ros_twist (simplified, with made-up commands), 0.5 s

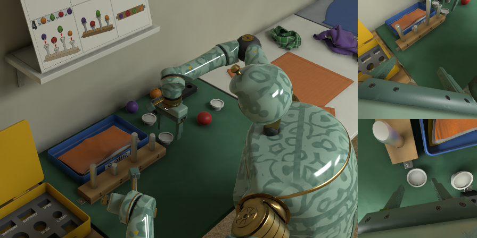R 461 -331 45, -1 0 -100, 88 -47 -1, 70. L 469 122 133, 34 -65 -68, -94 -22 -26, 110. Base. Camera 172 1055 1172, 15 -78 -60, -97 -24 7

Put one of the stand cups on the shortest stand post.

right_twist: {linear: {x: 0.012, y: 0.020, z: -0.038}, angular: {x: 0.00, y: 0.00, z: 0.00}}
right_gripper: {position: 0.067}
left_twist: {linear: {x: 0.000, y: 0.000, z: 0.000}, angular: {x: 0.00, y: 0.00, z: 0.00}}
left_gripper: {position: 0.110}
cmd_vel: {linear: {x: 0.000, y: 0.000}, angular: {z: 0.000}}
